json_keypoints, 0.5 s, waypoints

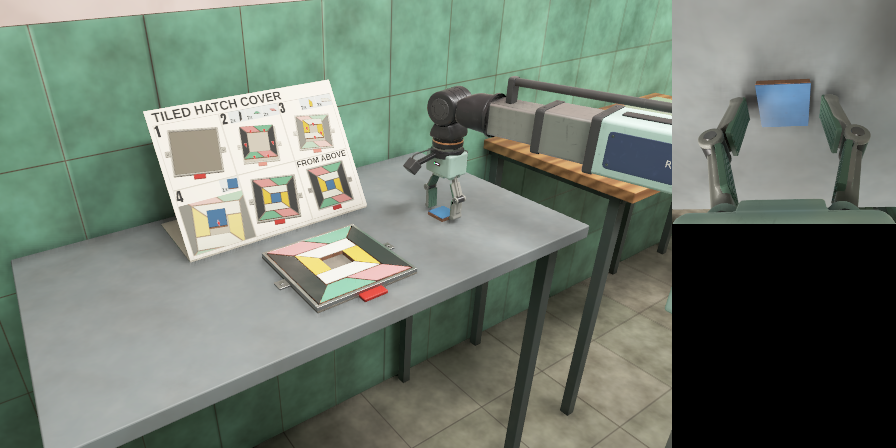R 164 -602 859, 0 0 -100, 0 -100 0, 64. Base. Camera 930 160 1384, -47 -75 -47, -84 55 -3
{"arm": {"points": [164.5, -602.6, 979.3, 164.4, -560.3, 859.3, 164.0, -644.6, 859.3]}, "base": [0.0, 0.0, 0.000]}

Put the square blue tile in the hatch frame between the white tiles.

{"arm": {"points": [164.5, -602.5, 979.3, 164.3, -571.8, 859.3, 164.0, -633.1, 859.2]}}
